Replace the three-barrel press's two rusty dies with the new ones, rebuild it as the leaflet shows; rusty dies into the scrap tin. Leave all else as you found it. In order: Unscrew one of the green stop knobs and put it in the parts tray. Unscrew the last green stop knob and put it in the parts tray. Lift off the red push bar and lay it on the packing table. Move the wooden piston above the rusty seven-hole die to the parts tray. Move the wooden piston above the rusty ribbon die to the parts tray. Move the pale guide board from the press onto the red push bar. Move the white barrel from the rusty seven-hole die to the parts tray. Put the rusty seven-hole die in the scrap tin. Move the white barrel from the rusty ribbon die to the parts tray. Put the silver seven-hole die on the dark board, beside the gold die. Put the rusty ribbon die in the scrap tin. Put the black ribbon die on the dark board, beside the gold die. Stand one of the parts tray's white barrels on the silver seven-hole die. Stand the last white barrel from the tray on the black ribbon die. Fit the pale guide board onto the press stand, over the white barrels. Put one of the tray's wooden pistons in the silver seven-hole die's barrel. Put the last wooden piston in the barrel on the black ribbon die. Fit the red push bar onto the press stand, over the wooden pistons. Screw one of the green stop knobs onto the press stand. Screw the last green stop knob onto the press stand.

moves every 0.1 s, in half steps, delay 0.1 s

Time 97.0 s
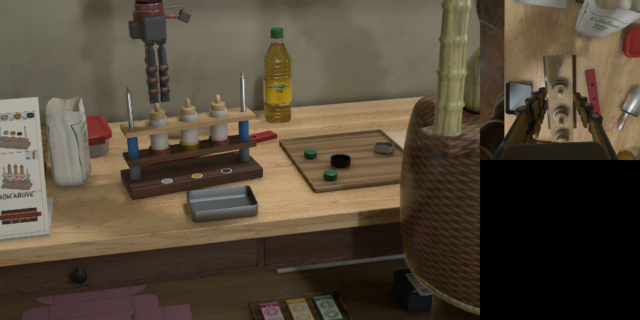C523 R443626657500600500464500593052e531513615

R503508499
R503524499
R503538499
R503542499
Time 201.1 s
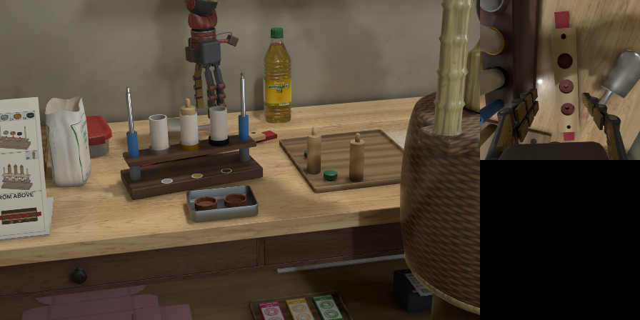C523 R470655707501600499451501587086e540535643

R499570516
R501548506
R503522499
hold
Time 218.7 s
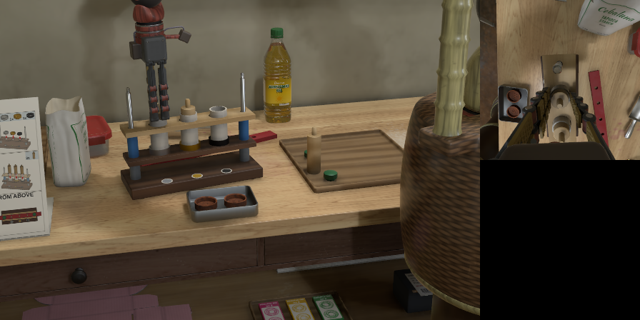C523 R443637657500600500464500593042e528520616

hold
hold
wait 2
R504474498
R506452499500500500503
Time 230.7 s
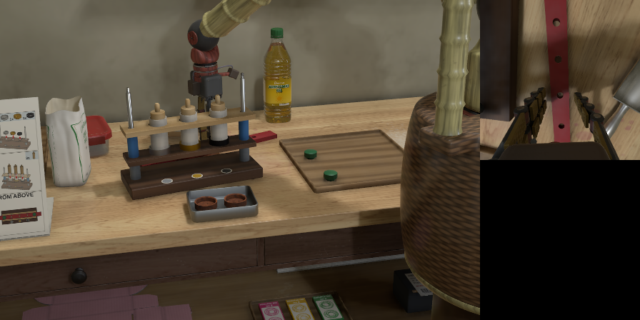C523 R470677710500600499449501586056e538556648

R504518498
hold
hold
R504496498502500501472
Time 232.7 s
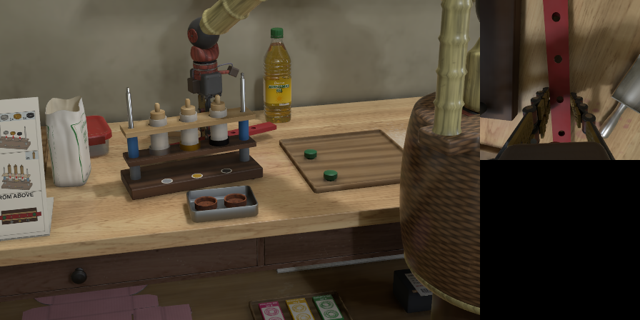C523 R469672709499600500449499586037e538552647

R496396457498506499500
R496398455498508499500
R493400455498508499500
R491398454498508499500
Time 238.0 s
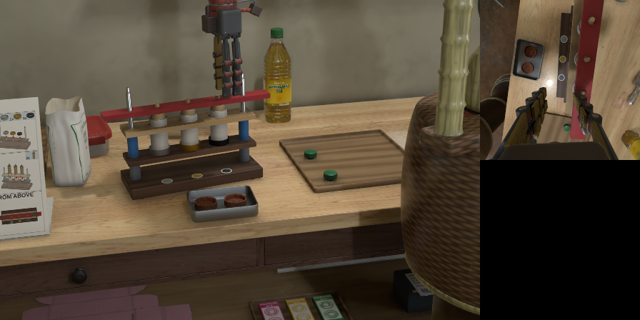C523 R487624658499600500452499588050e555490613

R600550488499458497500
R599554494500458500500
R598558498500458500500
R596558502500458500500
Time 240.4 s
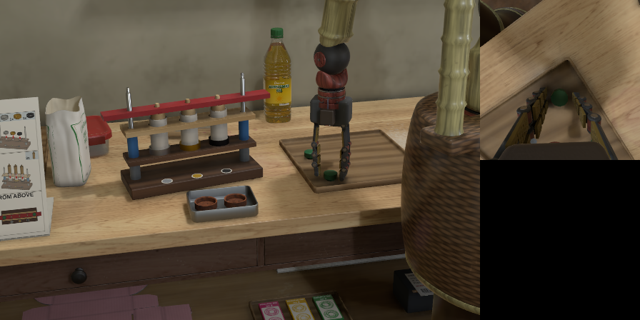C523 R546678657500600499405500532049e566509634

hold
R504496498500500500474
hold
hold
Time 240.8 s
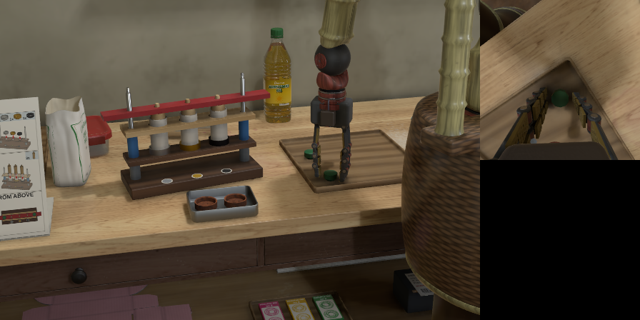C523 R546679657500600500405500532049e566509634

R501498498
hold
hold
hold
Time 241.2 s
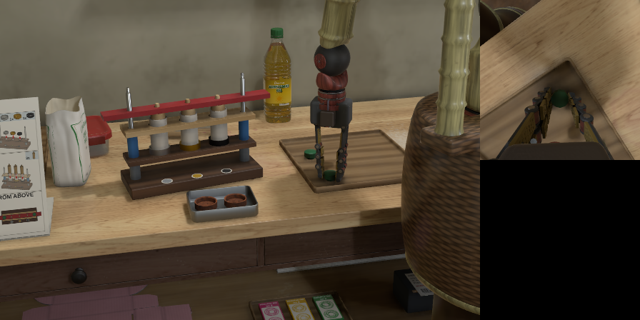C523 R546679657500600500405500532032e566510634

hold
hold
hold
R503486499
R500472500
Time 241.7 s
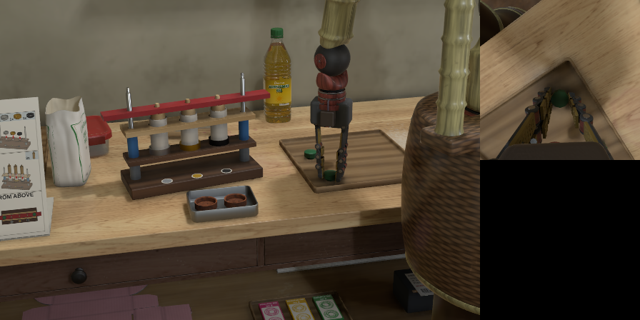C523 R546679657500600500405500532032e566510634

R488464500
R475460498
R452448498500498500500
R431436497500494500500
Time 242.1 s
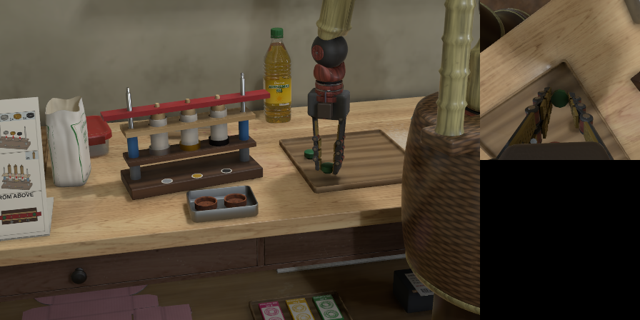C523 R543673657500600500405500532032e566505631

R418428495500490500500
R416428494500484500500
R414426497499474502500
R417428497499464502500
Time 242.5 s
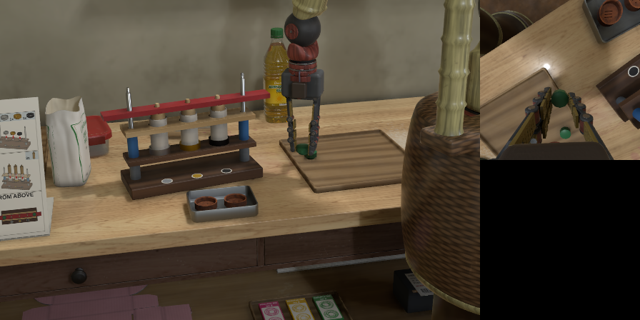C523 R527659656501600501403500526032e563497623

R414430498497450501500
R411434495499440502500
R408436496499444502500
R409436494499452502500
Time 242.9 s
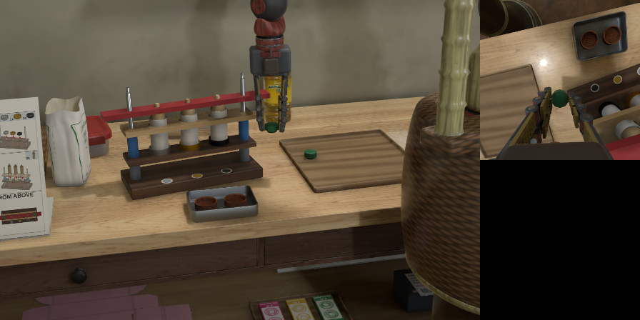C523 R510646656501600500400501497032e559492617

R411432495499458502500
R415430496499460502500
R418424495499460502500
R421422495499460502500
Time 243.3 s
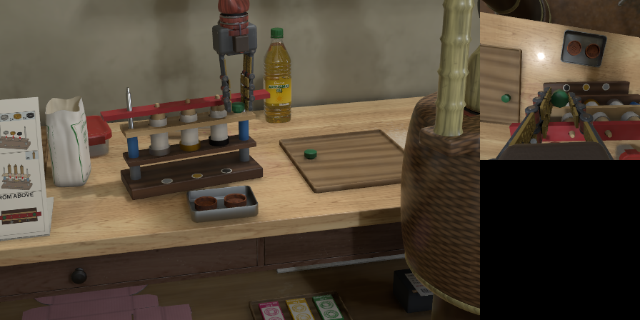C523 R488631654500600500409500460032e554491613

R413428495499462502500
R409438494500466500500
R402454494500472500500
R397466494499478502500
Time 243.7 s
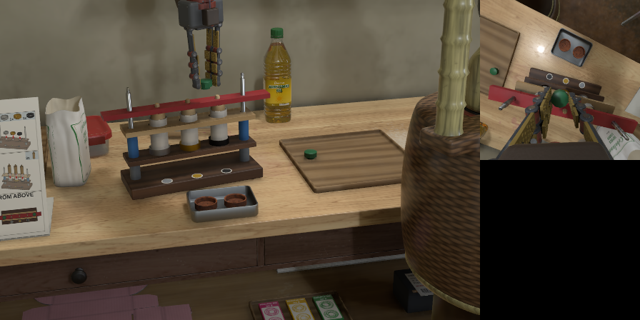C523 R472618653500600500421500438032e548492610

R393478494499484502500
R393484494501488503500
R394490495
R402492494501496503500
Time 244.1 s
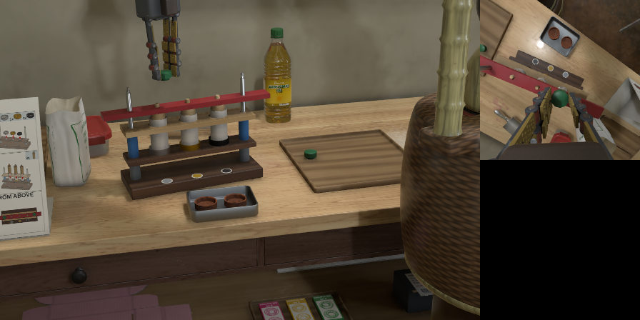C523 R449612652501600500432501427032e536504611

R423498494
R450504497
R478506498
R496506500
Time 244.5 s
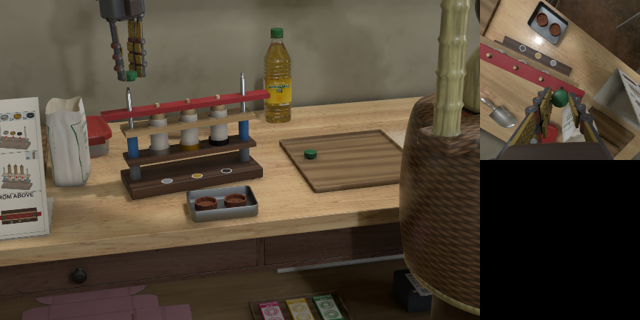C523 R430612651501600500434501425032e525519612

hold
hold
hold
R504508498
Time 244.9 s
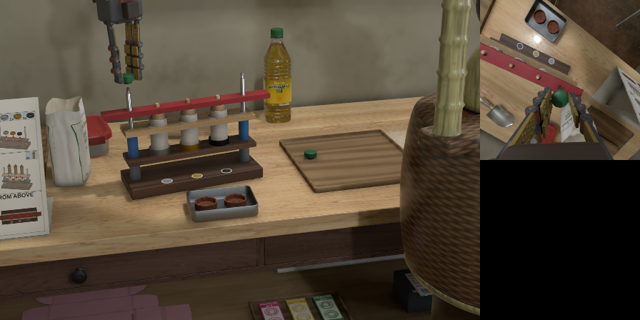C523 R428613651500600500434500425032e524521612

R504516498
R504518498
R504512498
R504506498
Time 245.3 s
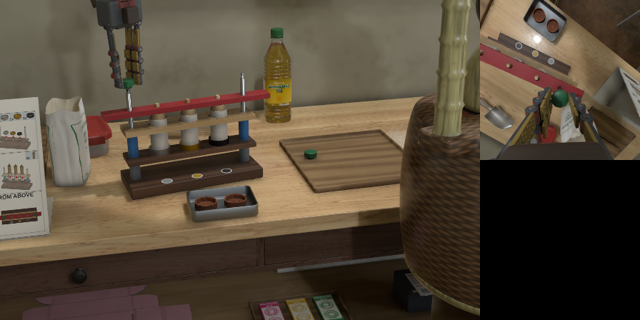C523 R428616651500600500434500425032e523522612

hold
hold
hold
R504498498
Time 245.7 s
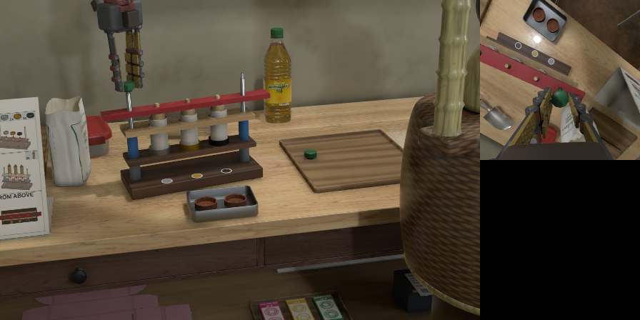C523 R428618651501600500434500425032e523523612

R504502498
hold
R504502498499508502500
R504502498502544501500
R504502498502584501500
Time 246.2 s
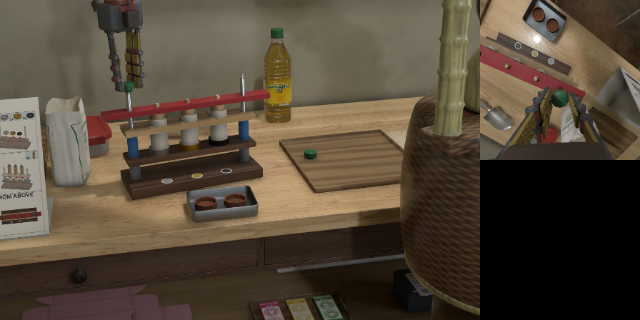C523 R428618651500600500432500426032e523523612

R504502498500608500500
R504502498500618500500
R504502498502622501500
R504502498501624498500
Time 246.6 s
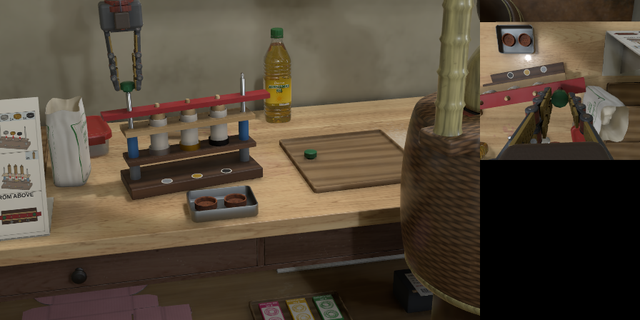C523 R428618651500600500401500488032e523523612

R502502497501624498500
R502502497500622500500
R502502497500622500500
R502502497501622498500
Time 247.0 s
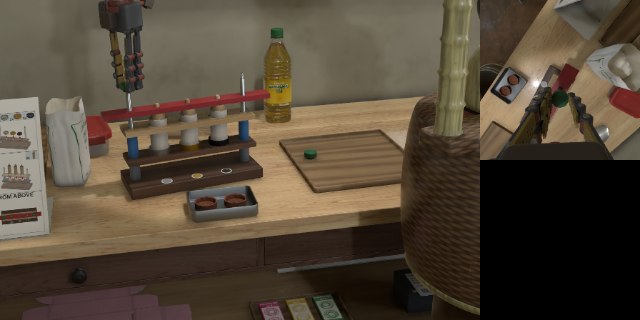C523 R428618651500600500428500569032e523523612

R502502497501624498500
R502502497502624501500
R502502497502622501500
R501502498502622501500
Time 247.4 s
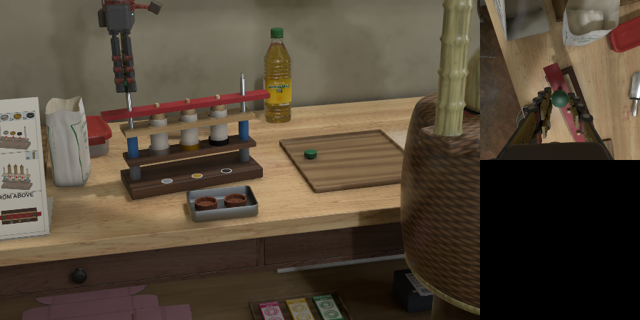C523 R428618651500600500509500600032e523523612

R501502498502624501500
R501502498503624499500
R501502498501622498500
R501502498501622498500
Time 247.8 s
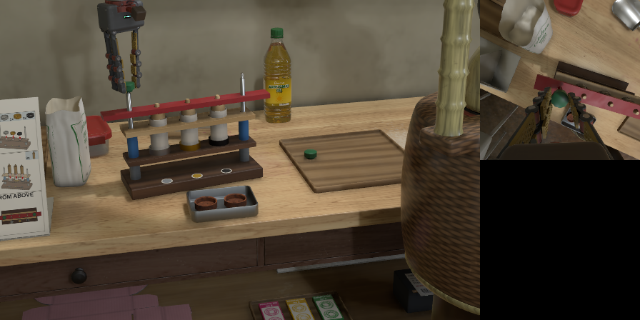C523 R428618651500600500583500556032e523523612

R501502498502622501500
R501502498502622501500
R501502498502624501500
R501502498502624501500
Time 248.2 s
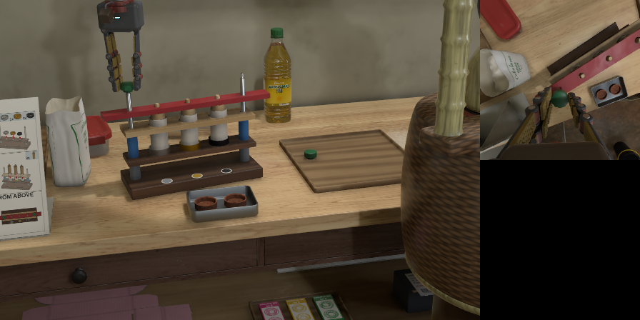C523 R428618651500600500596500472032e523523612

R501502498503622499500
R501502498501622498500
R503502499502618501500
R503502499502604501510
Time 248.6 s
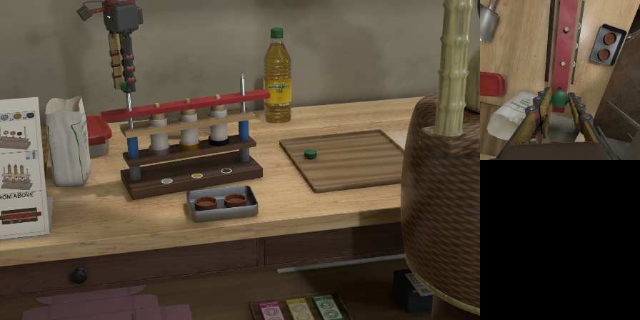C523 R428618651501600500539500408032e523524612

R503502499502564501500
R503502499502526501500
hold
hold
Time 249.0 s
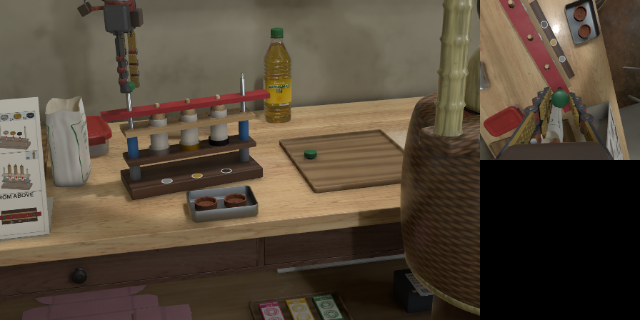C523 R428619651500600500490500400035e523523612

hold
R507492497500492500500
R507494497500456500500
R504496498500416500500
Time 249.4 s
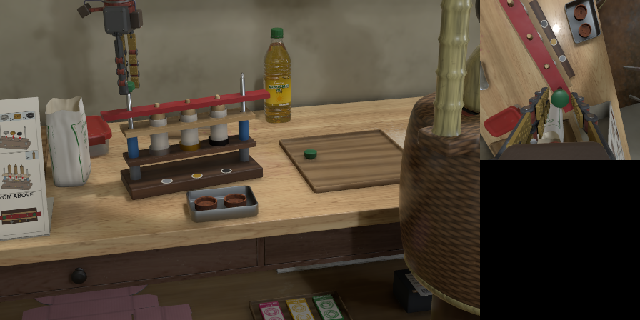C523 R428619651500600500492500400042e523523612

R504496498499392502500
R504496498499384502500
R506496499500380500500
R506494499500378500500
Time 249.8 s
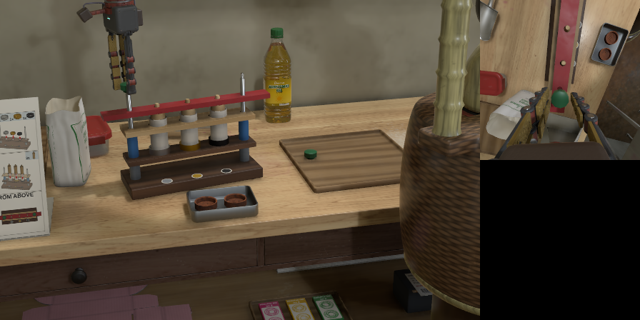C523 R428619651500600500550500413042e523522612

R506496499498378499500
R504496500497378501500
R503496499499378502500
R503494499499380502500
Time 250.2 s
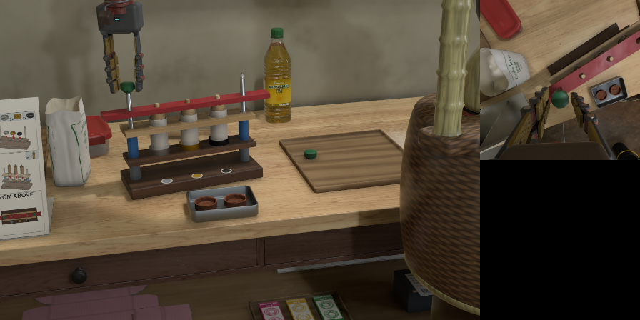C523 R428619651500600500599500484042e523523612

R504494498500380500500
R506496499500378500500
R504496498499378502500
R506496499499378502500
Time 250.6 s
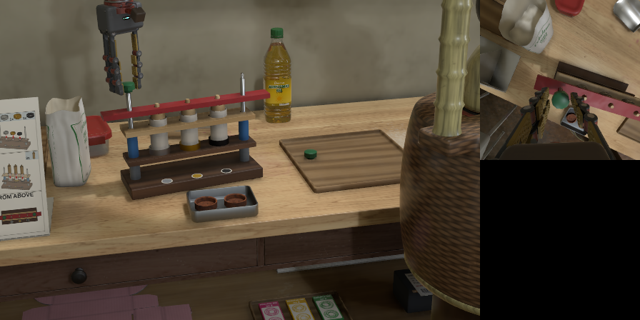C523 R428619651500600500575500566042e523523612

R506496499500378500500
R506496499500378500500
R504496498500380500500
R504496498499380502500
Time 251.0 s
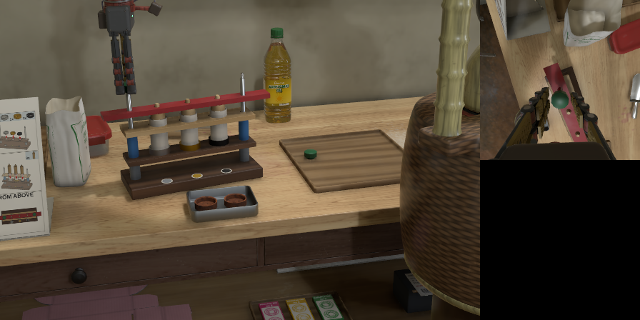C523 R428619651500600500484500599042e523523612

R504496498499378502500
R504496500499378502500
R503496499500378500500
R504496498500380500500
